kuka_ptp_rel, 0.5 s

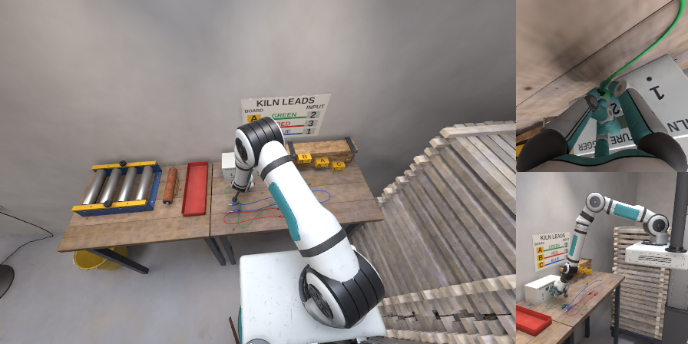R joints -25 65 99 -130 23 150, 643 190 36, 57 -6 -82, 82 6 57, 32, tips 0 28 100, 10 -6 148, 13 18 146, -13 18 146, -9 -5 146. Torso joints 857. Base. Camera 14 182 974, 59 -6 -80, -10 -100 0

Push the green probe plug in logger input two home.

PTP_REL {A1 0.31, A2 0.63, A3 -1.27, A4 0.77, A5 -0.47, A6 -1.16}
GRIP(32.7)
SET_little({little_x 0.7, little_y 4.2, little_z 1.0})
